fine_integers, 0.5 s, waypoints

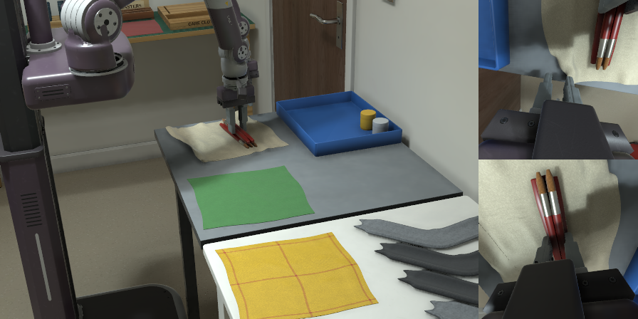R 425 24 29, 0 0 -100, 99 15 0, 24. L 480 151 50, 4 -13 -99, -100 -1 -4, 22. Base. Camera 21 -1671 766, 21 88 -43, 97 -25 -5
42467,2398,2910,-20445,-23809,-25,2376,48047,15110,5011,21770,-21691,1798,2234,0,0,0

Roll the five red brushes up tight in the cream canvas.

42489,2487,2773,-20448,-23809,-30,1813,48047,15104,5010,21769,-21691,1800,2234,2,0,0
